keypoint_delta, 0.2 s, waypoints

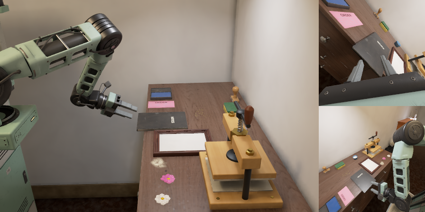R -135 574 1183, 89 45 13, 45 -76 -47, 50. Camera 625, -1 42 91, 100 3 0

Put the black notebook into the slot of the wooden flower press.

R486518505518487483507465493
